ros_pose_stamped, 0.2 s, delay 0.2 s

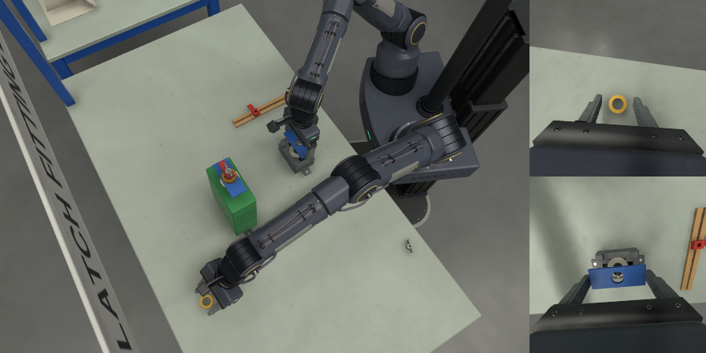R 440 137 100, -1 0 -100, 41 -91 0, 99. L 739 545 39, 51 26 -82, 46 -89 0, 56. Base. Camera 611 711 1158, -5 -41 -91, -99 11 1
right_pose: {position: {x: 0.4400, y: 0.1369, z: 0.1003}, orientation: {x: 0.978, y: 0.211, z: -0.004, w: 0.001}}
right_gripper: {position: 0.0989}
left_pose: {position: {x: 0.7387, y: 0.5445, z: 0.0385}, orientation: {x: -0.927, y: -0.226, z: -0.292, w: 0.071}}
left_gripper: {position: 0.0562}
base: {forward: 0.0000, left: 0.0000, turn_left: 0.000}

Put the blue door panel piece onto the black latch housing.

right_pose: {position: {x: 0.4397, y: 0.1369, z: 0.0921}, orientation: {x: 0.977, y: 0.211, z: -0.003, w: 0.000}}
right_gripper: {position: 0.0890}
left_pose: {position: {x: 0.7386, y: 0.5444, z: 0.0386}, orientation: {x: -0.927, y: -0.226, z: -0.292, w: 0.071}}
